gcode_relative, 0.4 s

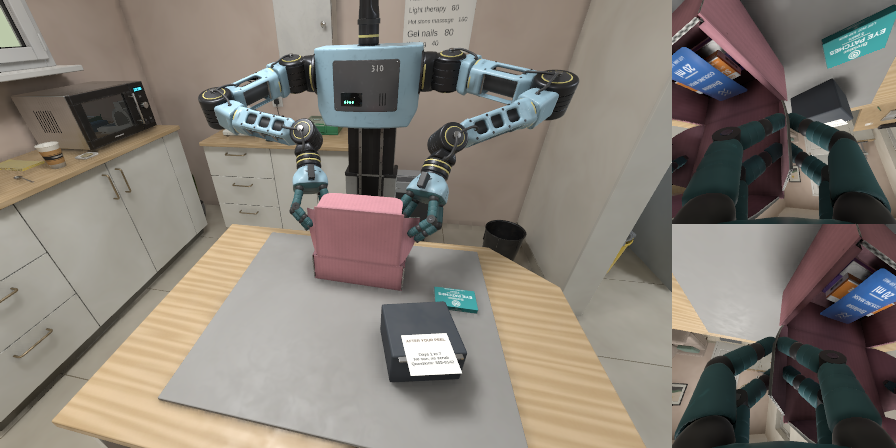R 541 -58 1042, 68 21 -70, -37 92 -8, 0, tips 19 -14 129, 19 0 128, -19 4 130, -19 -9 130. L 549 162 1043, 66 -27 -70, 46 88 9, 0, tips 19 9 128, 19 -5 127, -19 -7 128, -19 6 128. Base. Camera 1100 137 1420, -81 -21 -54, -22 97 -4

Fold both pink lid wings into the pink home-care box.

T1 G91 G1 X-2.8 Y13.5 Z-0.5 A5.3 B1.3 C-17.5 S0.0
T1 M100 (index) 0.0 1.0 0.8
T1 M100 (middle) 0.0 -0.4 -1.7
T2 G91 G1 X-3.9 Y-12.6 Z-0.8 A-5.3 B1.4 C17.2 S0.0
